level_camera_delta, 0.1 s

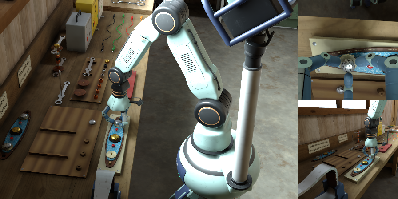R -50 1058 1279, 0 100 0, -51 0 -86, 33, tips 0 -25 133, 21 12 133, -21 12 133. Base. Camera 1090, 5 59 81, 100 -8 0

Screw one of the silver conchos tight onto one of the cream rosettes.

R500500500500445500499t500500500i500500500m500500500 B500500500
